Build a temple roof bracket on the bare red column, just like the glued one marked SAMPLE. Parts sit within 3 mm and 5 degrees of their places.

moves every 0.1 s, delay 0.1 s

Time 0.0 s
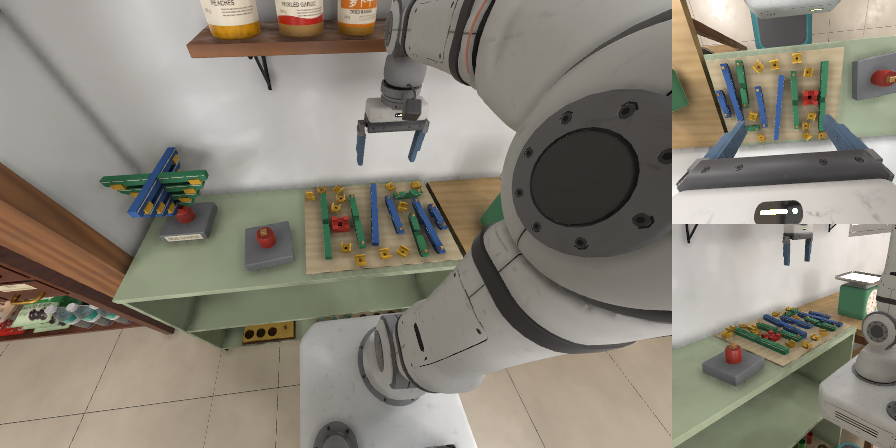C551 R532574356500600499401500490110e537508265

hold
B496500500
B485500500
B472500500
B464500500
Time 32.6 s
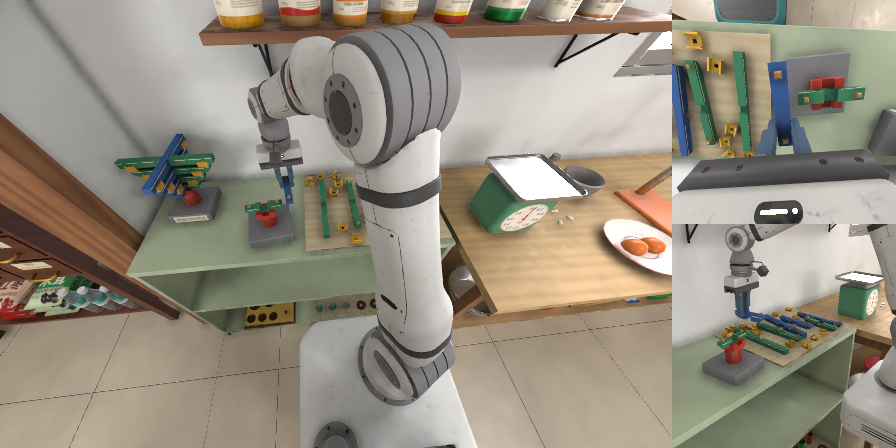C551 R465608375501600500403501477019e513518302

R463506492
R476508495
R486509498
R494506499
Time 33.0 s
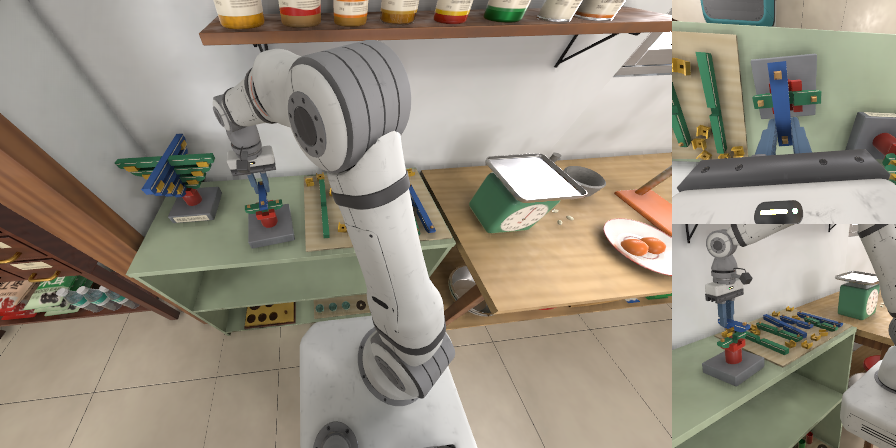C551 R449611371500600500403500476019e505521304

hold
hold
hold
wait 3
R501505501
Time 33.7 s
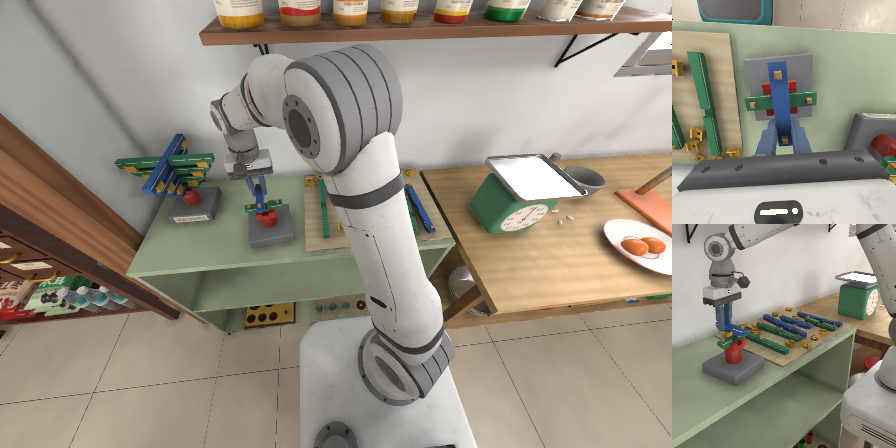C551 R447612371500600500403500476019e504522305

R502510502
R502512502
R501509501
R500507500
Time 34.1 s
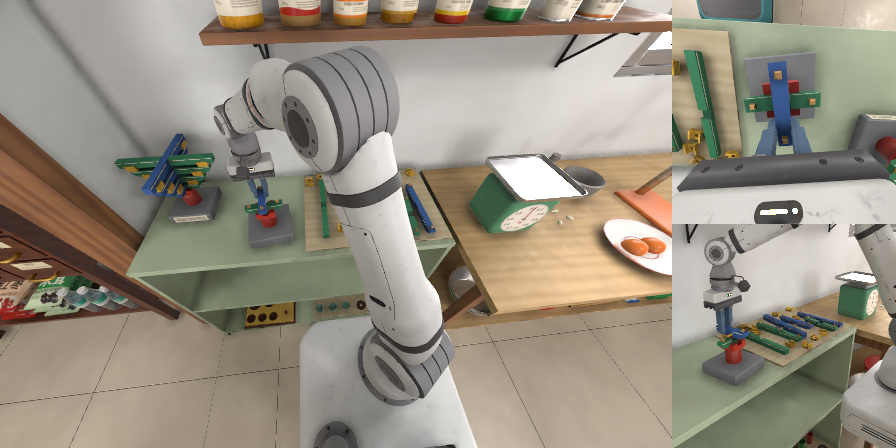C551 R448616372500600500403500476019e503522306

R500507499
R500506499
R500504500
R501504500
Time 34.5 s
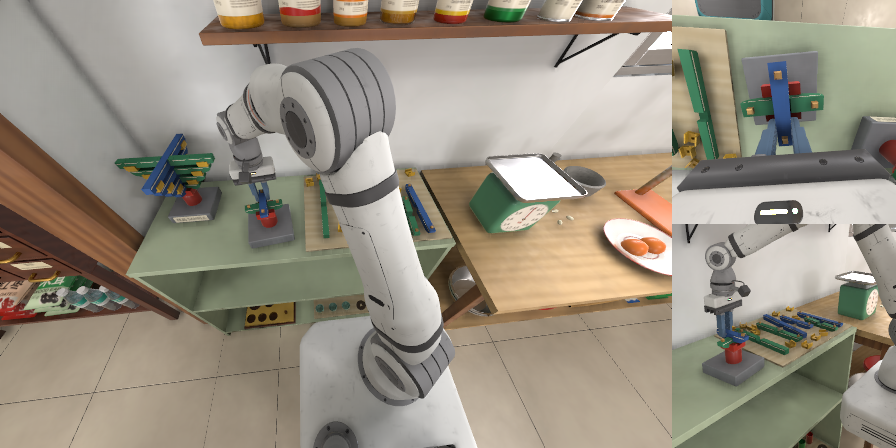C551 R448619372500600500403500476019e503523307

R501505500
R501506500500501500500
R500505500
R500503500
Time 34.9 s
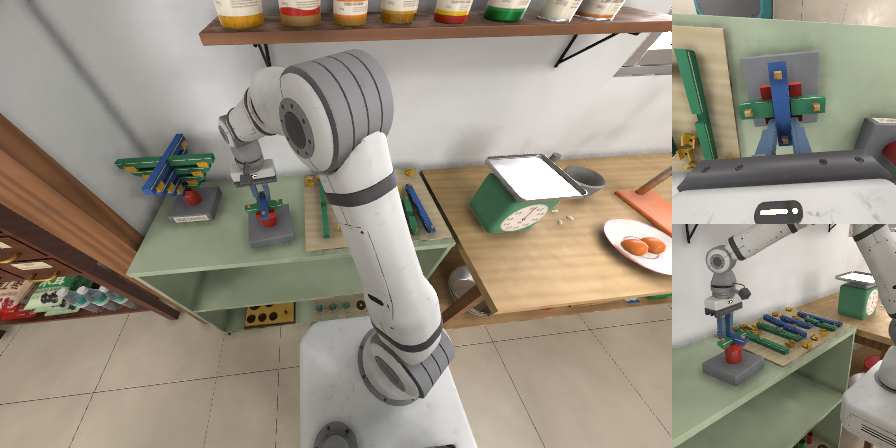C551 R448621372500600500403500477019e502523307

R500502500
hold
hold
R500502500500500500510
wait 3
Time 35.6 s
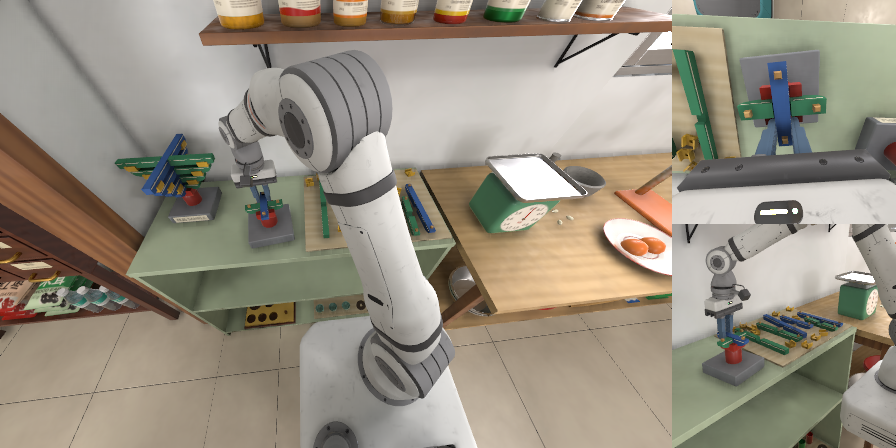C551 R448621372500600501403500477019e502523307

hold
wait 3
R501494500
R501485500
R504471500
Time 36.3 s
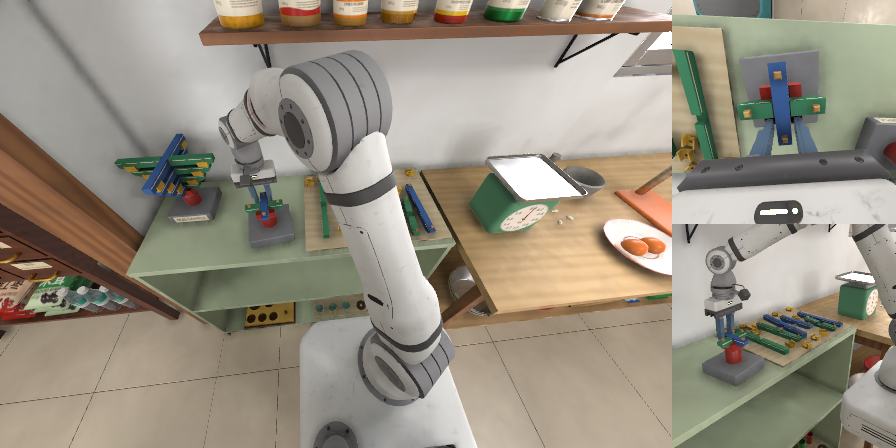C551 R448620372500600500403500477029e503523307

R509464498500502500513
R519466497500504500500
R528475495500506500500
R540488494500507500500
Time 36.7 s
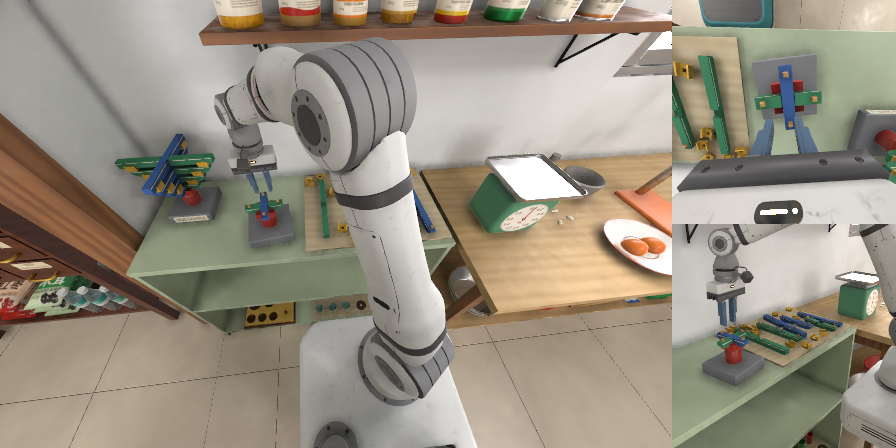C551 R452608371500600501402500480031e508519303

R548499493500509500500
R551509492499509500500
R550516492499509500500
R549522492500509499500
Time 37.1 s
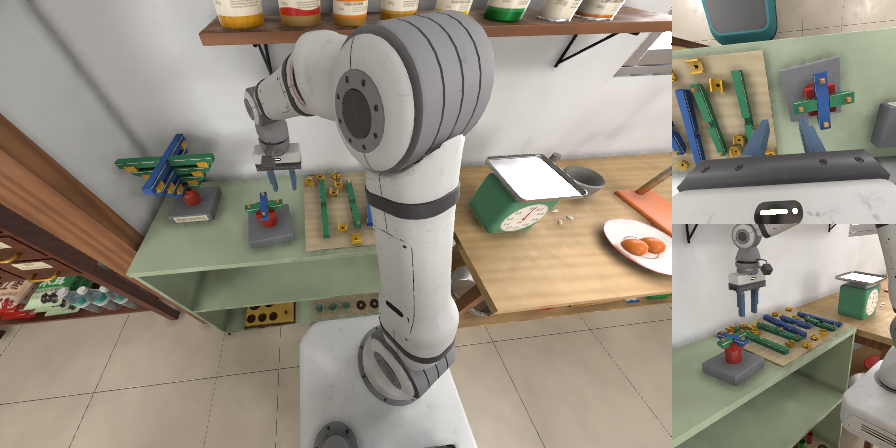C551 R470606368499600500400499491042e518514295

R548525492500508499500
R546528493500508499500
R544530494500507500500
R540531494500506500500
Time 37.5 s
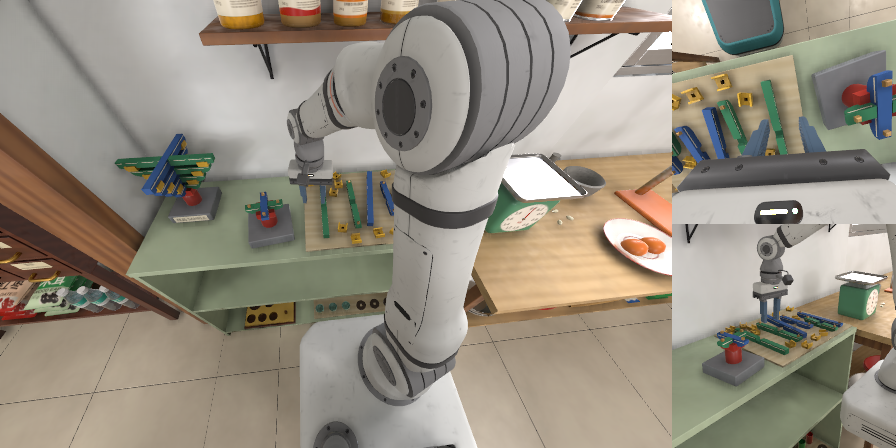C551 R490616365500600500400500504042e525512292

R537531494500505499500
R529530495500504499500
R521526496
R513519498
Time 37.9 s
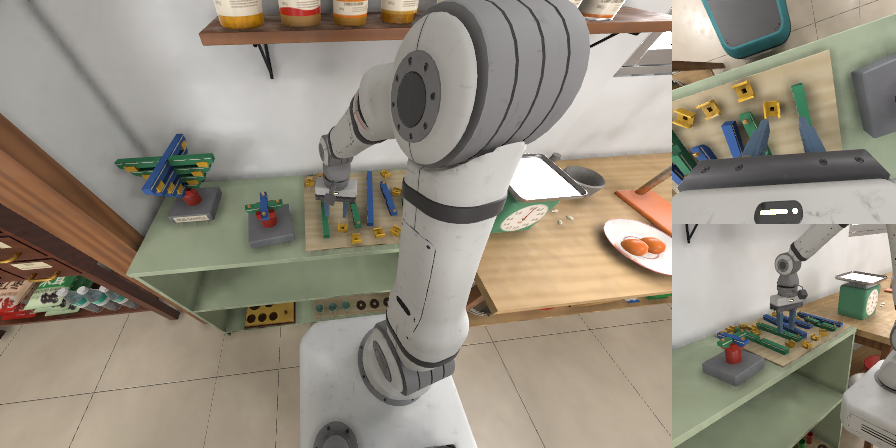C551 R505629362500600500401500511042e528512294

R507513499
R502507500
R500503499
hold
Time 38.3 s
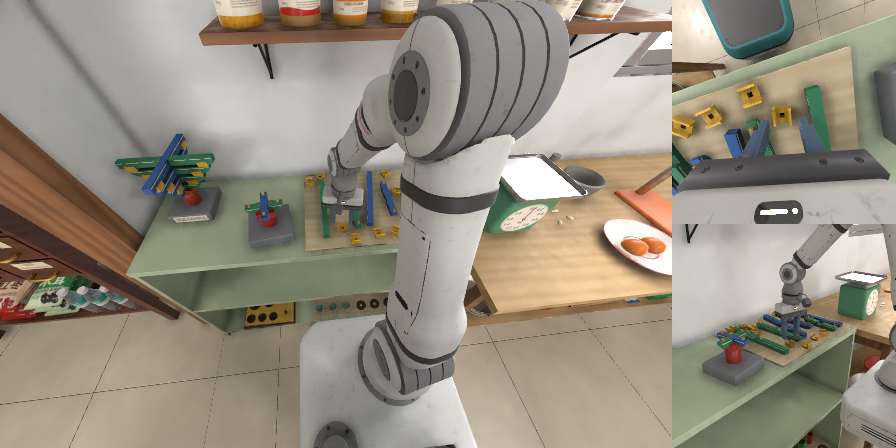C551 R509636362500600500401500512042e528513297

hold
hold
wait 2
R503505501
R505511502
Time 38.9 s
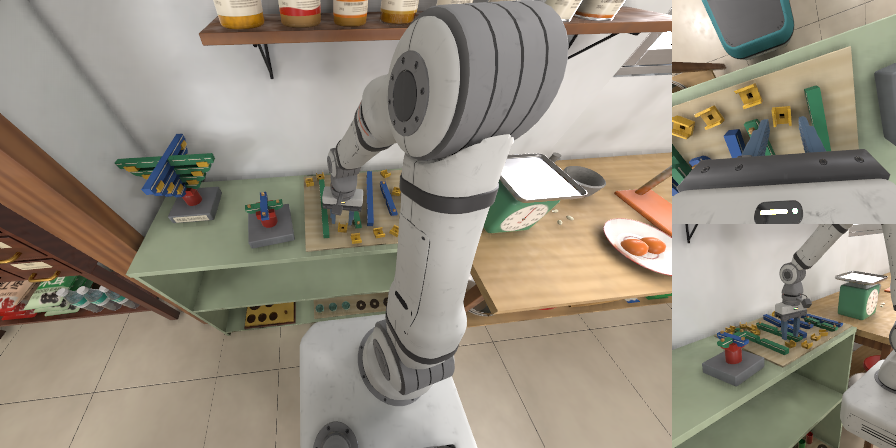C551 R509636362500600500401500512042e528513297

R504516501
R501516500
R500513500
R500509500
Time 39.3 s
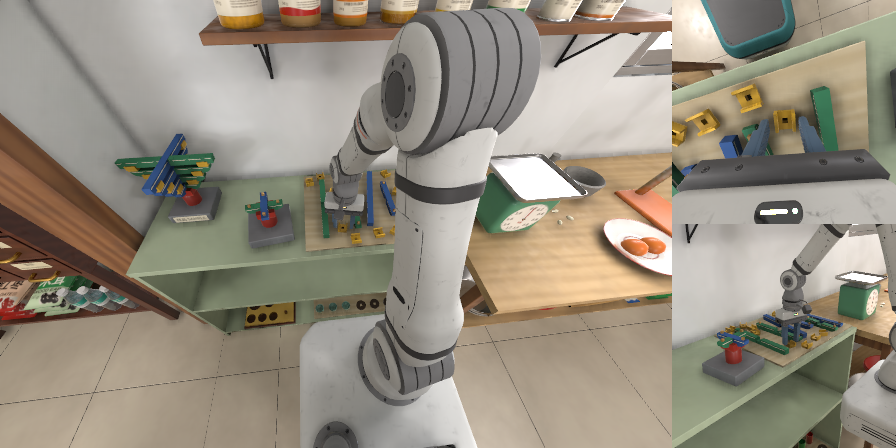C551 R510642362500600500401500512042e527515301

hold
hold
R500500500
R500500500500500500460
R500500500500500500460
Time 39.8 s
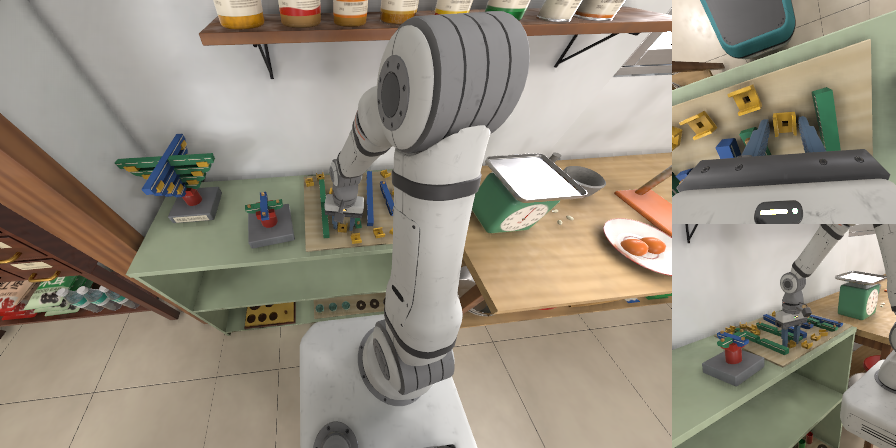C551 R510644362500600500401500512042e526515303

R500500500500500500460
hold
hold
hold
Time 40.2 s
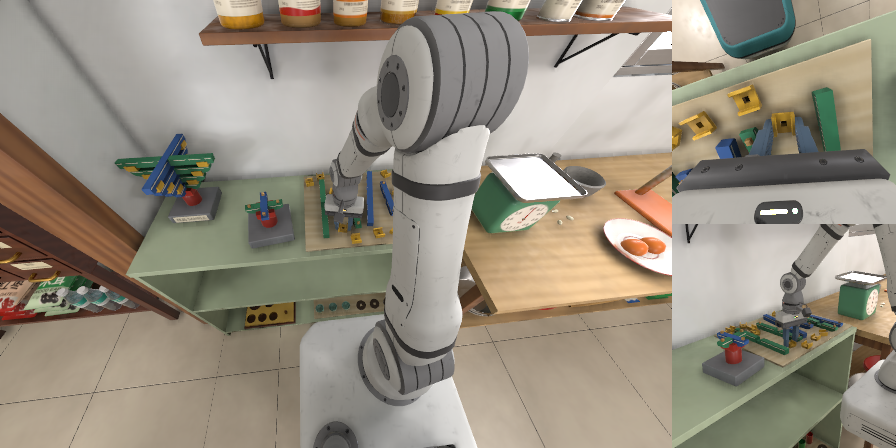C551 R510644362500600500401500512029e526516303

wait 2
R500491500
R499481500
R494469501500499500500
R486462504500497500500
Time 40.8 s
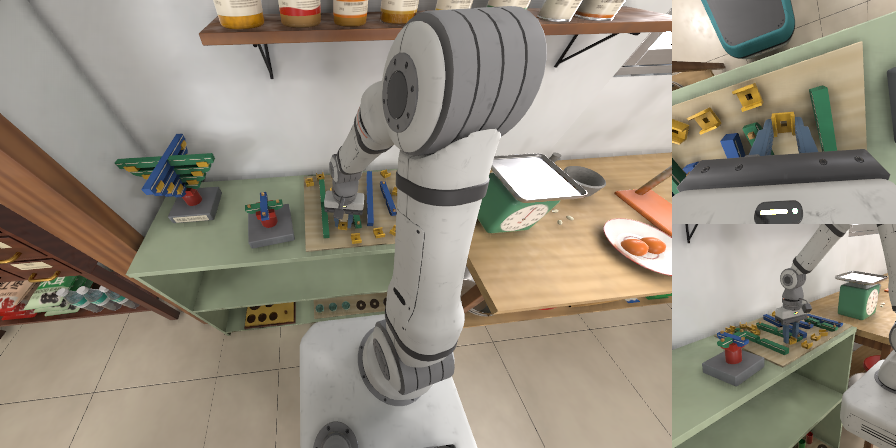C551 R510639362500600500401500511029e527514300

R473459507500495500500
R463462509500493500500
R456468511500492500500
R452474512499491500500
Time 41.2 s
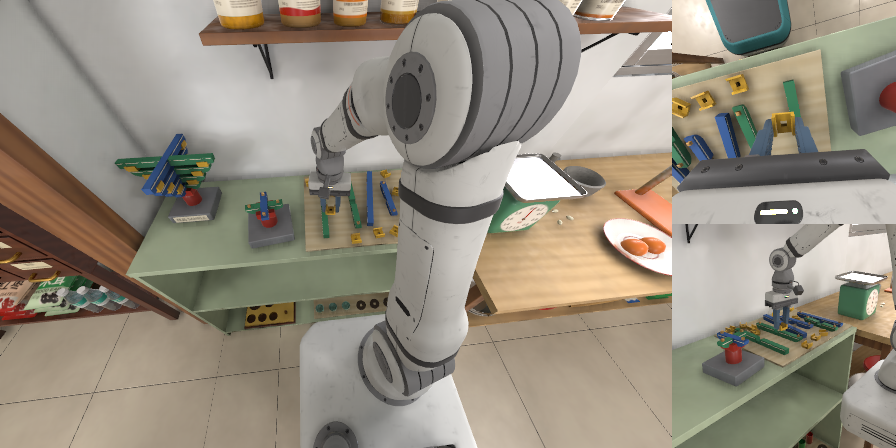C551 R498623365500600500400500503029e526512293

R450478513499491500500
R449481513500491501500
R449483513500491501500
R448485513500491501500
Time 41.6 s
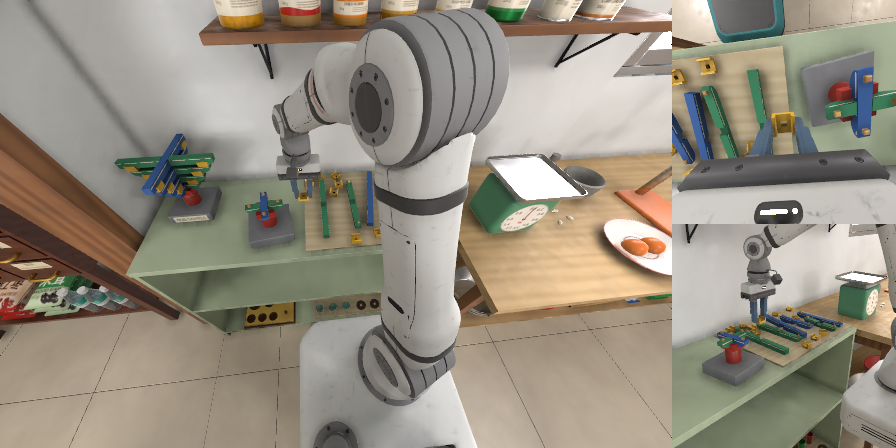C551 R477613371500600500400500491029e520515297

R448488513500492500500
R450491512500493500500
R457494510500494501500
R465498509500495501500
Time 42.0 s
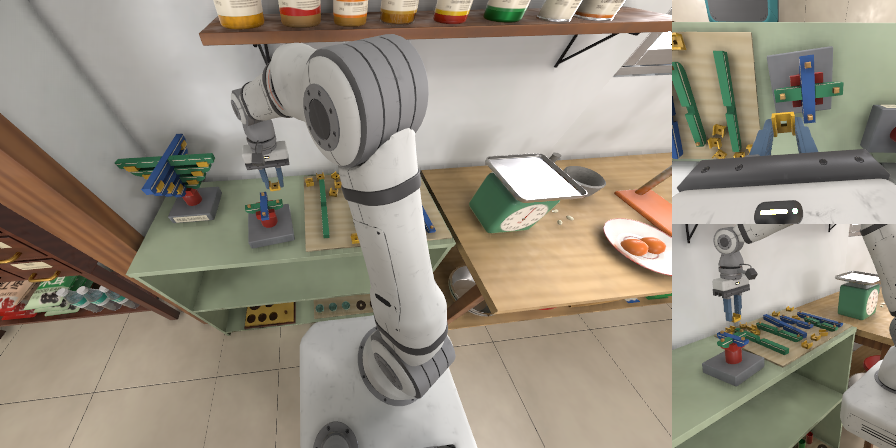C551 R456609376501600500402501479029e509520305

R476501506
R485503503
R493503501
hold
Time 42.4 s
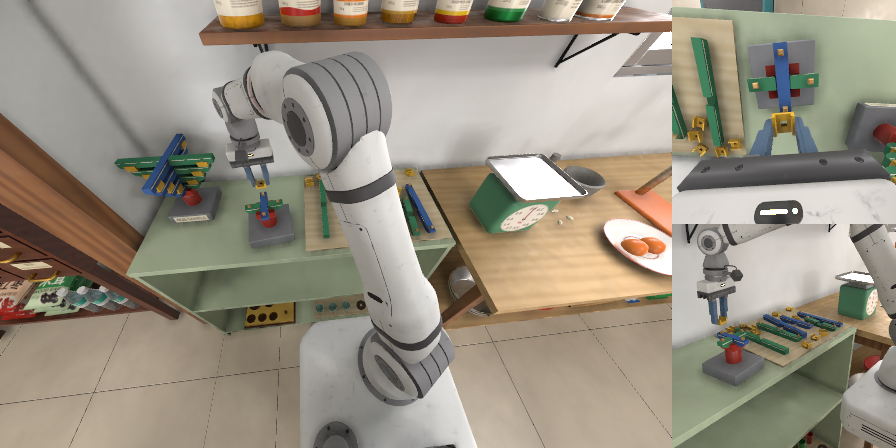C551 R447609378500600500403500476029e503524309

hold
hold
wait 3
R501503496
R501506493
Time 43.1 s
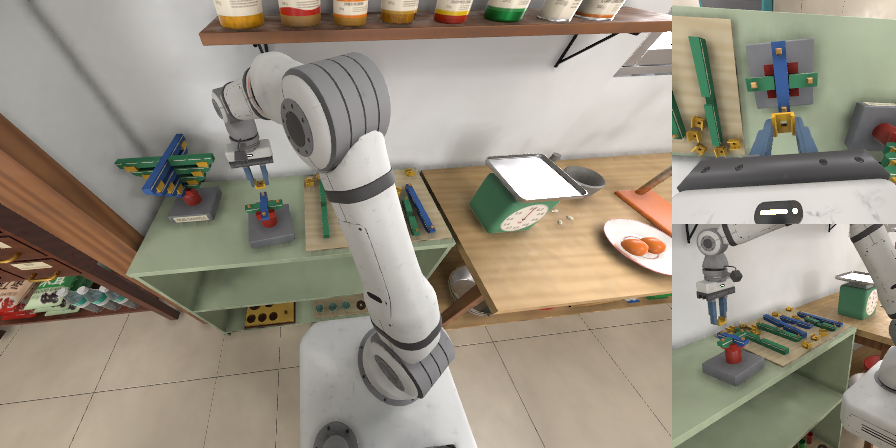C551 R447609378500600500403500476029e502524309

R501508494
R500508497
R500507500
R500506500
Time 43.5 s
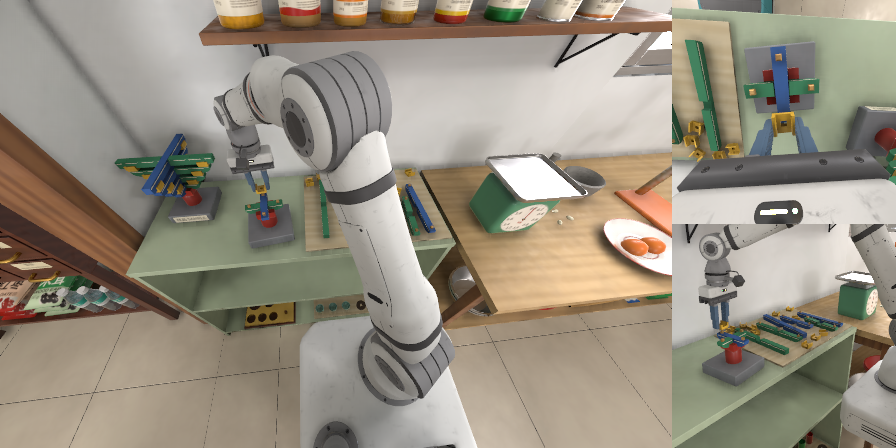C551 R447613376500600500403500476029e503524308

R500505500
R500505499
R500505499
R500505499
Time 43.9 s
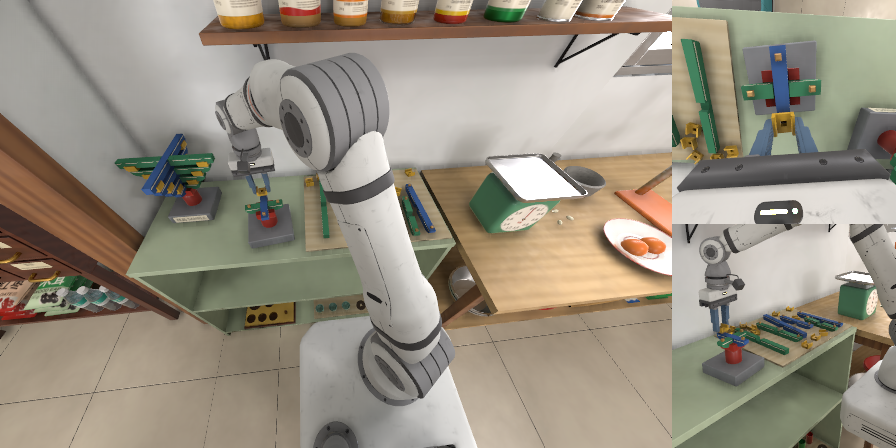C551 R447615376500600500403500476029e502524309

R500503500
hold
hold
R500500500500500500510
hold
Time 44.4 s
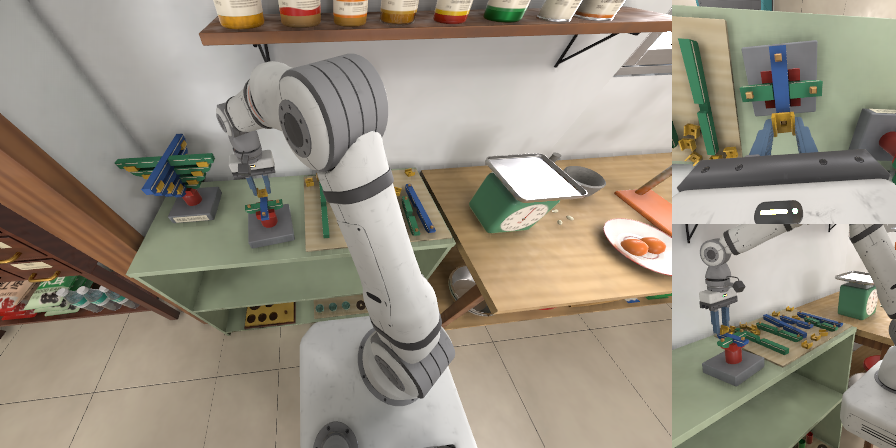C551 R447616376500600500403500476029e502524309

hold
hold
hold
hold
R500492500
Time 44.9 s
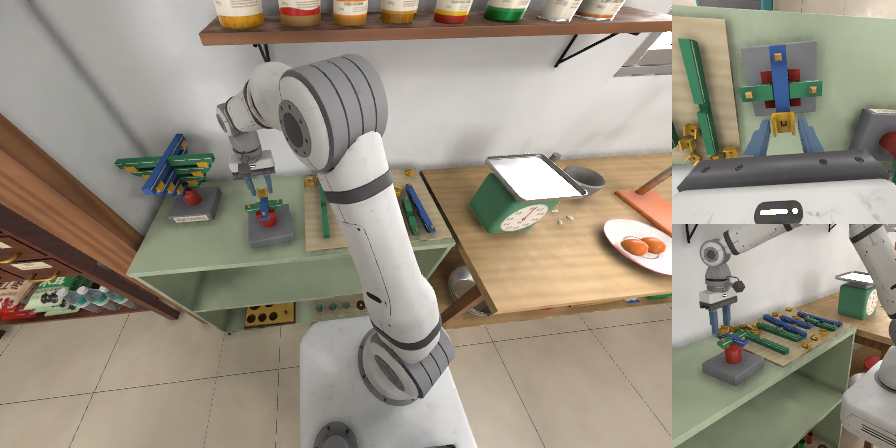C551 R447616376500600500403500476039e502524309

R501485500
R508482499500498500500
R518484497500496500503
R532488495500494500500
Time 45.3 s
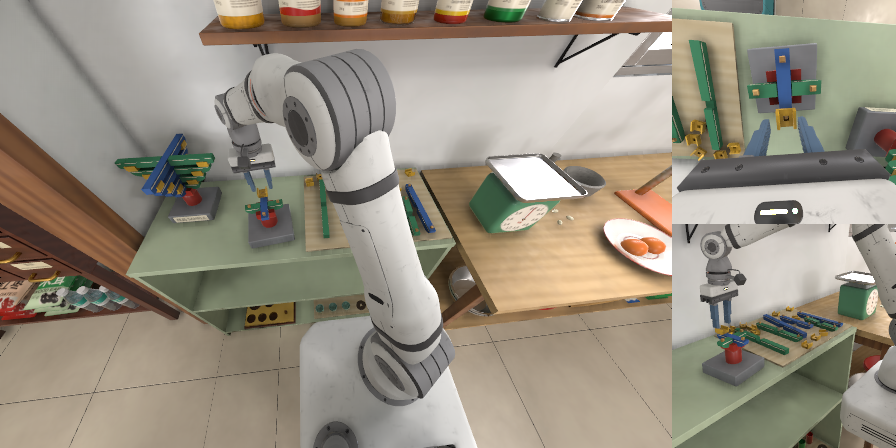C551 R449611376500600500403500474039e503523308

R543491493500491500500
R551496491500489500500
R554500491500489499500
R555503491500489499500
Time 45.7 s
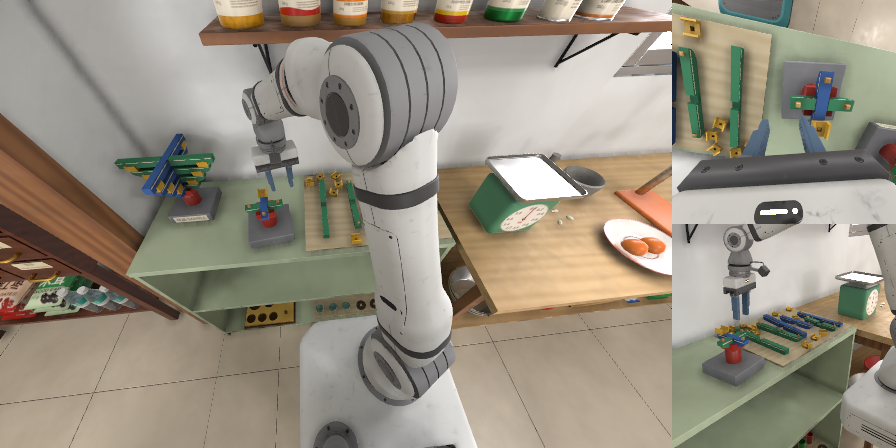C551 R467608373499600500408499462042e513517301

R554504491500489499500
R554505491500489500500
R554506491500489500500
R554508491500489499500
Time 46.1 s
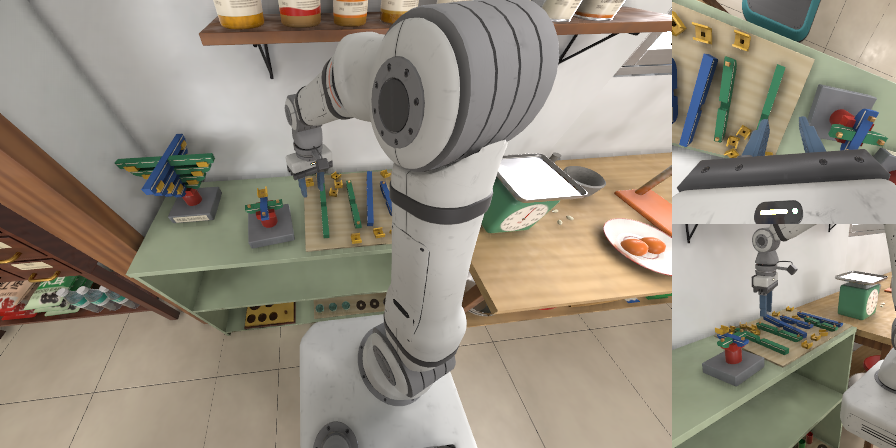C551 R490610369499600500415499448042e524513293

R554509492501489499500
R554511492500490499500
R554512492500490499500
R553513491500490499500
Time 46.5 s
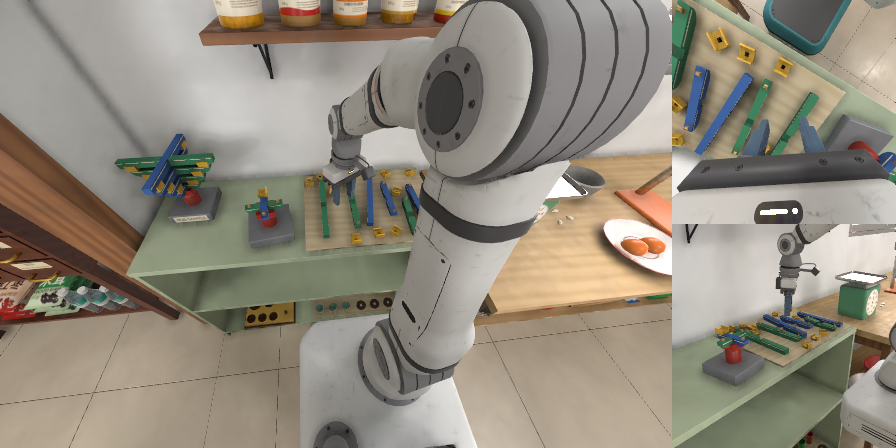C551 R512614365499600500424499435042e531511287

R553514491500491499500
R552516492500491499500
R551519492500492499500
R548522492500493499500
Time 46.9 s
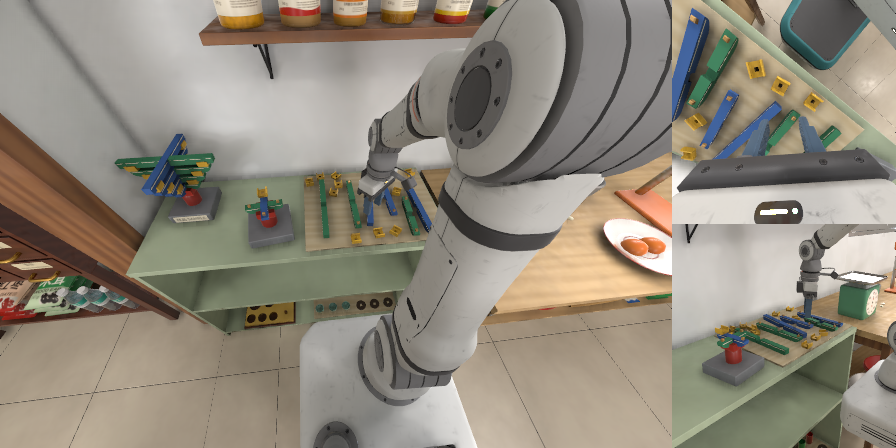C551 R533621361499600500433499426042e535510284

R544524493500494499500
R535525495500496499500
R526524497
R515520499
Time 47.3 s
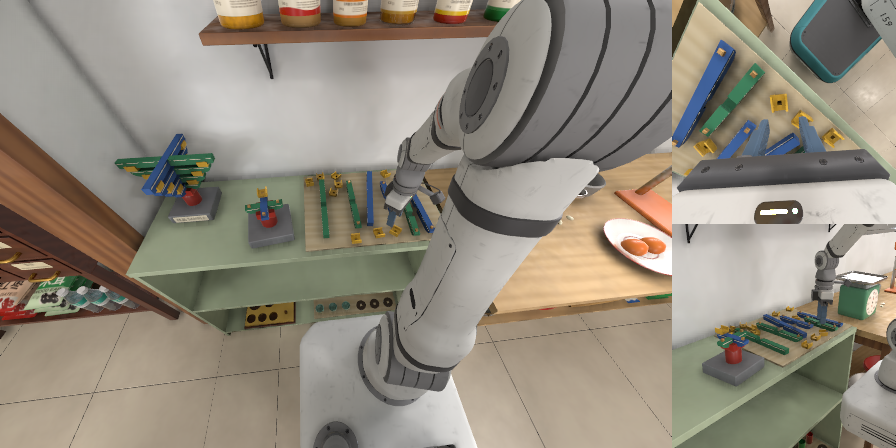C551 R550631358499600500439499421042e539511288

R507515499
R502508499
hold
hold
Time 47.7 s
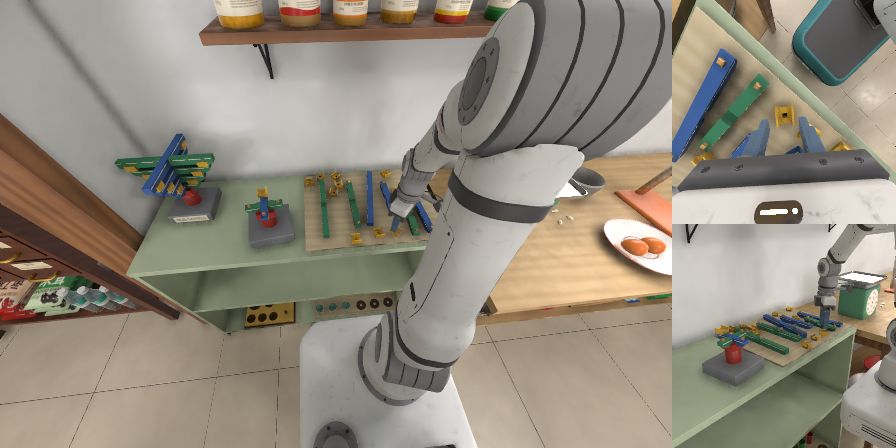C551 R553636358499600500439499421042e541512293

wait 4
R499507501
R499514501
R499518501
R500517500
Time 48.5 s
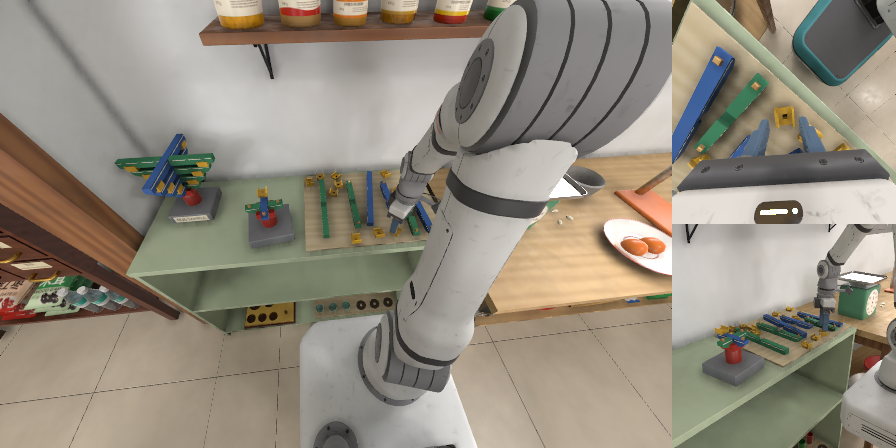C551 R552639358500600500439499421042e541513296

R500514499
R500509500
R500504500
hold
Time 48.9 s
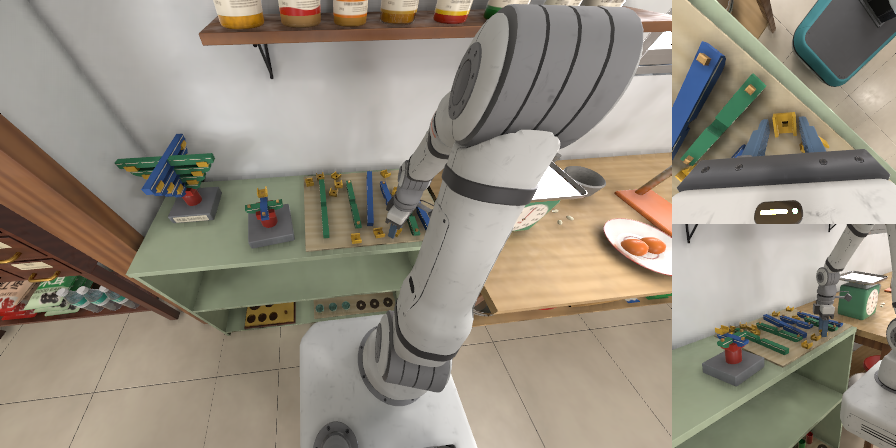C551 R552644358499600500439499421042e542514300

hold
R500500500500500500460
R500500500500500500460
R500500500500500500460
hold
R500500500500500499468
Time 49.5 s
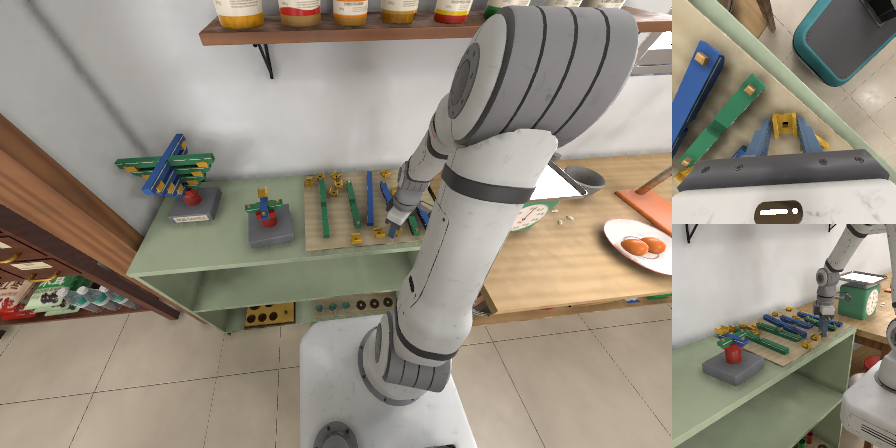C551 R552645358499600500439499421033e542514301

hold
hold
hold
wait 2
R500491500
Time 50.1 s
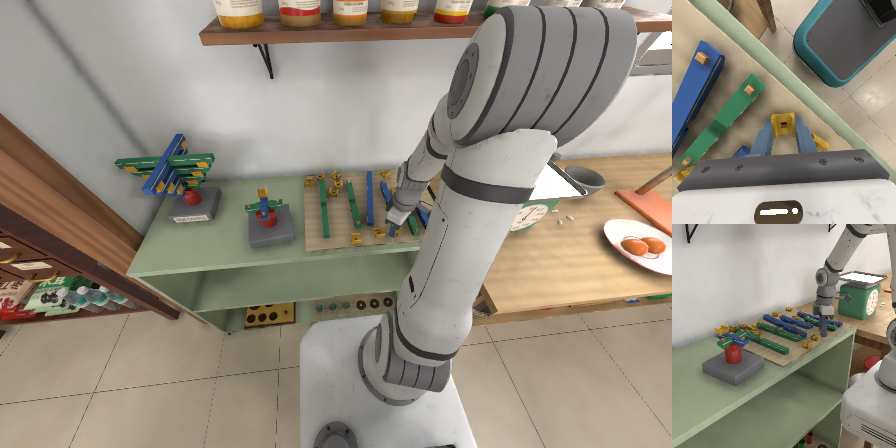C551 R552645358500600500439500421029e542514301

R499482500
R493471499501501501500
R484467499500503501500
R470466500500507500500
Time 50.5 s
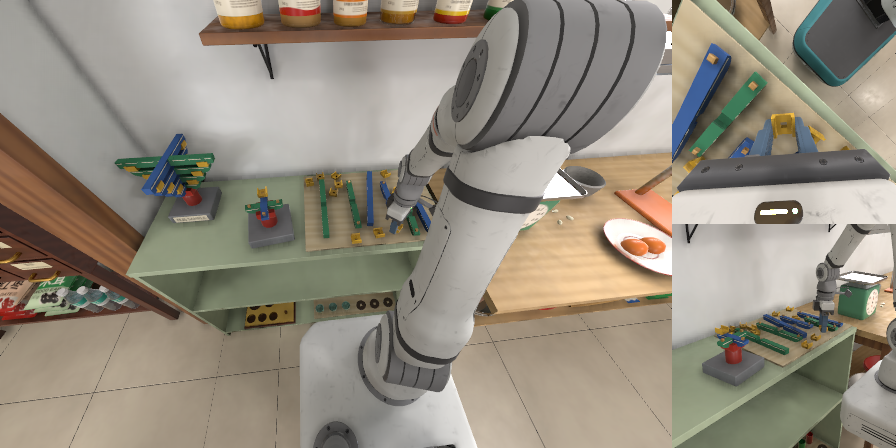C551 R551638358500600500438500421029e541512295

R459468500500509500500
R452473500500510501500
R449477499499511501500
R447481500499512501500
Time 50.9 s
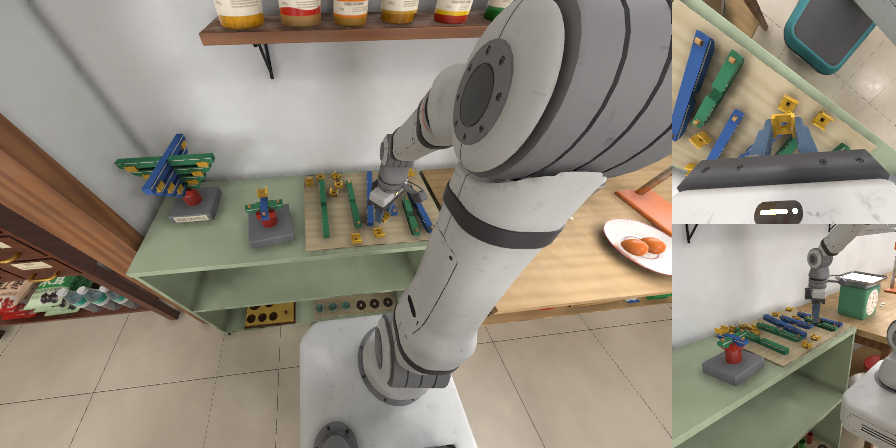C551 R536625358501600501430501429029e536510284

R446483500500512501500
R446485500500511501500
R446487499500511501500
R445488500500511501500
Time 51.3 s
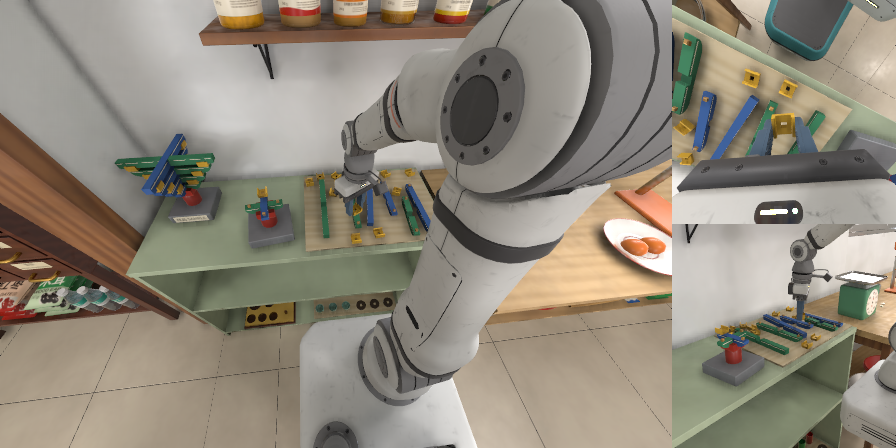C551 R515617358501600500419501442029e533510282

R444489499500511501500
R444490499499511501500
R444492500499511501500
R444493500500511501500
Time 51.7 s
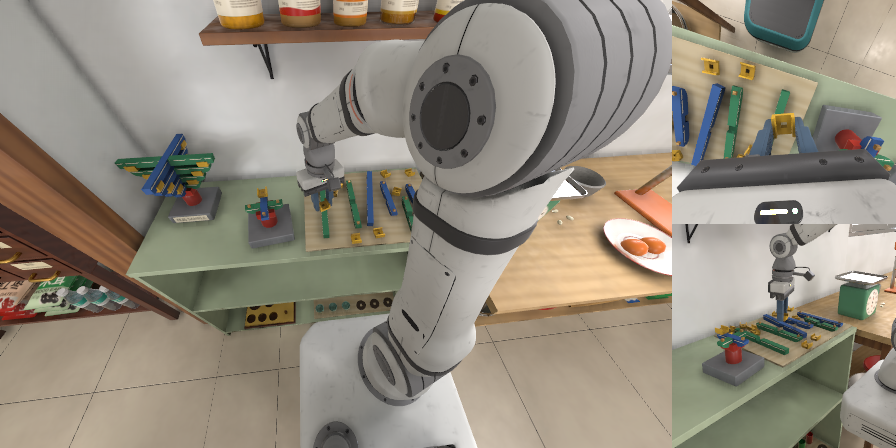C551 R492613358501600500411501455029e528510285

R444494500500511501500
R446495499500510501500
R448496500500508501500
R455499500500506501500
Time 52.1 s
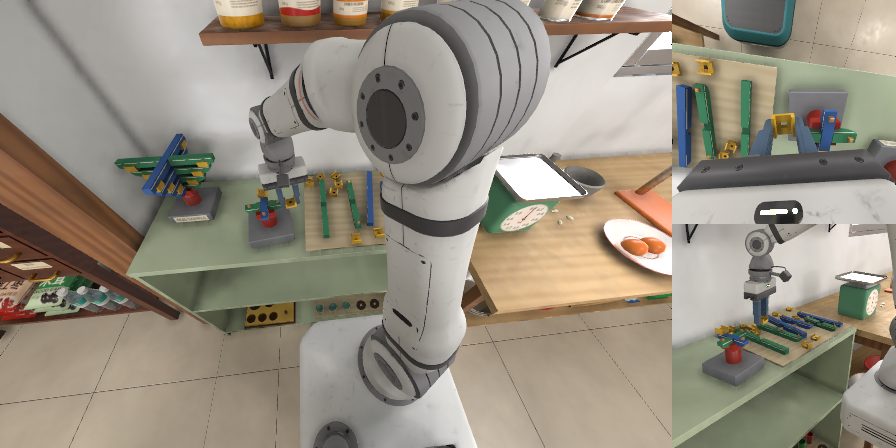C551 R469610358501600500405501470029e519513290

R463501500500505501500
R475503500
R484503500
R493502500
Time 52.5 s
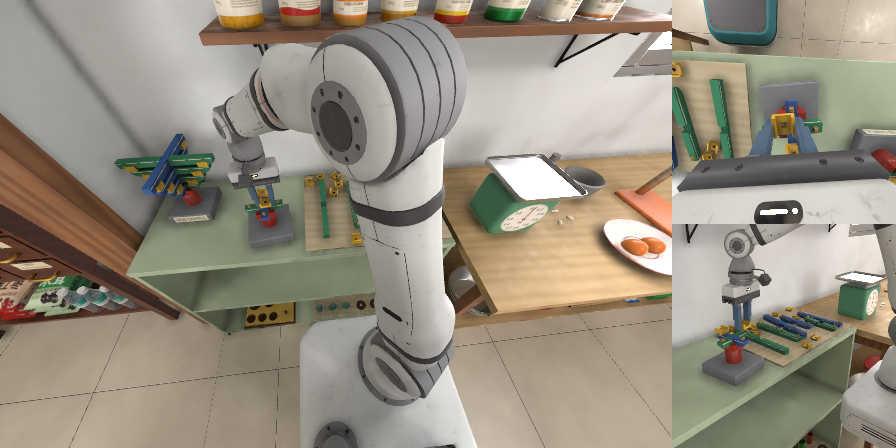C551 R454610358501600500403501476029e511516295

hold
hold
hold
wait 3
R500504495
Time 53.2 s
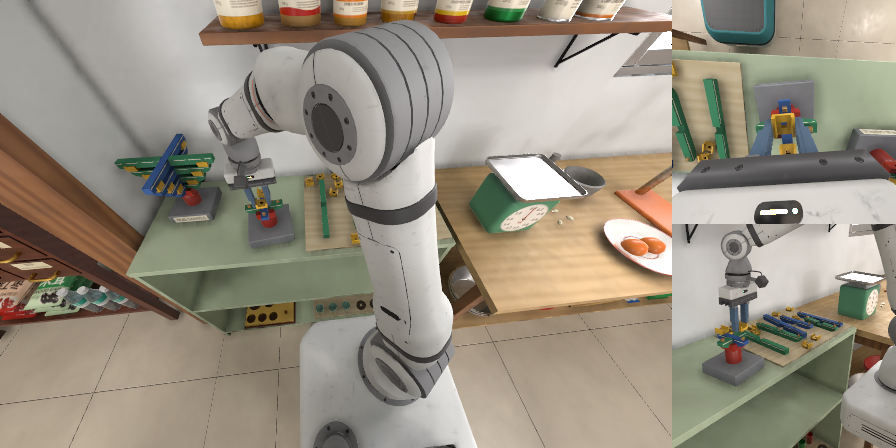C551 R452610358500600500403500476029e510516295

R500507492
R500508493
R500508497
R500508500
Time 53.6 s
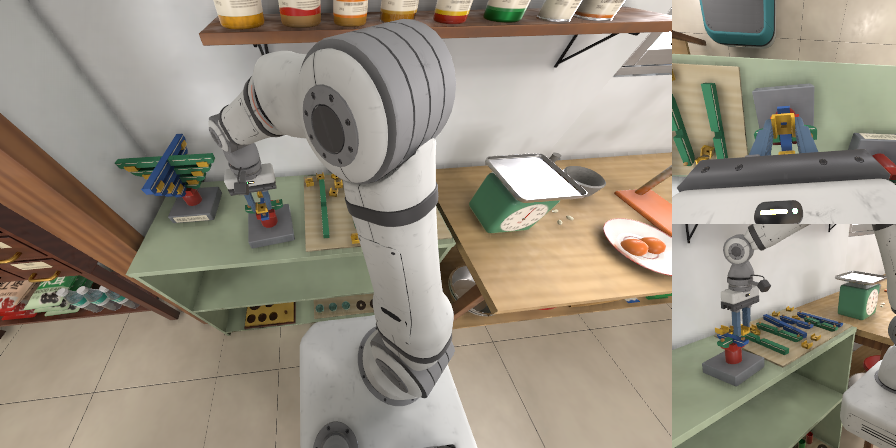C551 R452613356500600501403500476029e510516294

R500506500
R500505500
R500504500
R500505500
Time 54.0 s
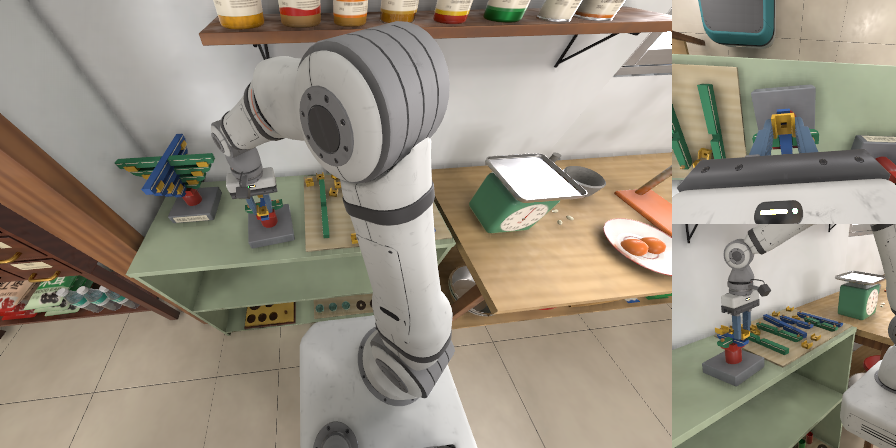C551 R452615356500600500403500476029e509516295

R500505500
hold
hold
R500503502
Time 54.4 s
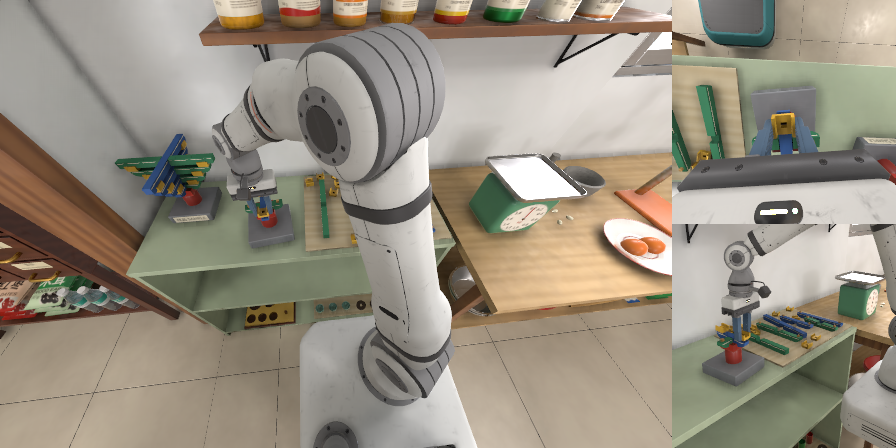C551 R452616356500600500403500476029e509516296

hold
R500502502
R500499502
R500496502
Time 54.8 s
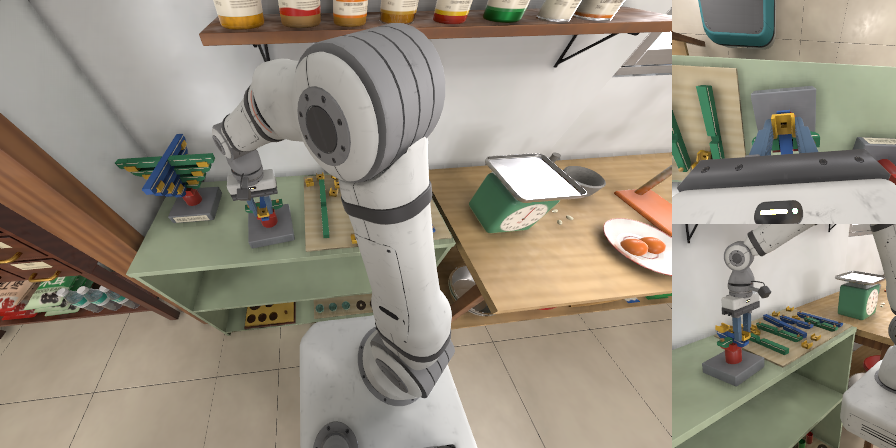C551 R452616356500600500403500476029e509516296

R500493501
R500491500
R499489502
R498488505
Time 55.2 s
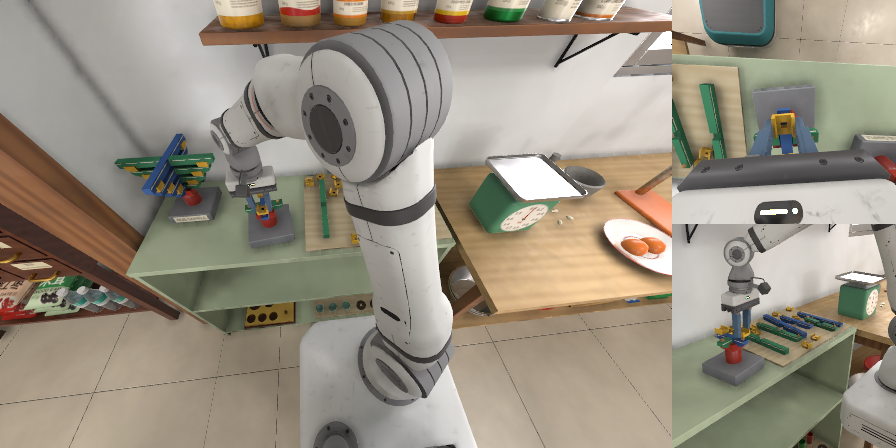C551 R452613356500600500403500476029e510516295

R499489506
R499492505
R499495503
hold
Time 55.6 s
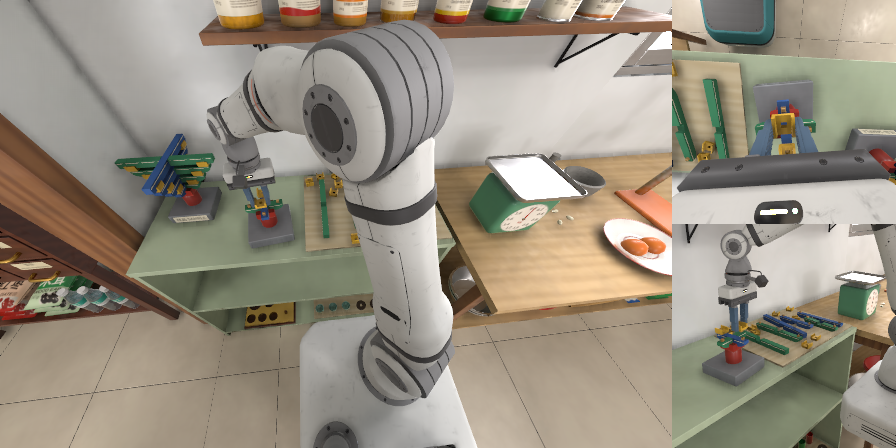C551 R452609358500600500403500476029e510516295

hold
R500500500
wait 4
R501504496
R502509492
R502511493
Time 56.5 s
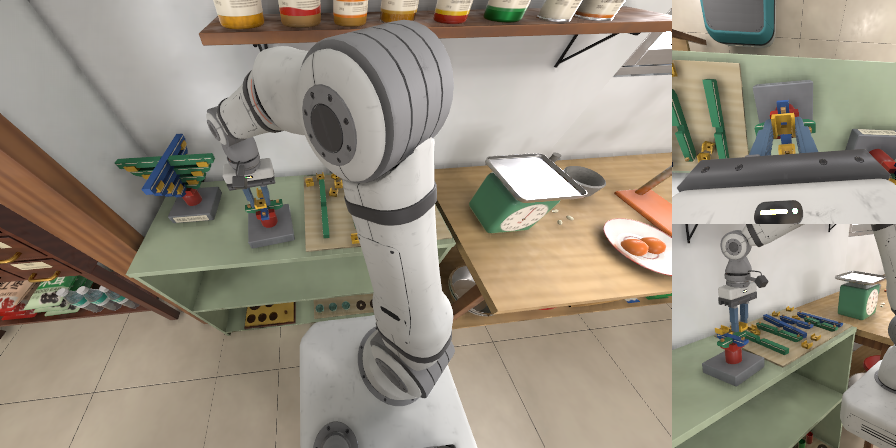C551 R452611357500600500403500476029e510516295

R501509497
R501508500
R500506500
R500505500
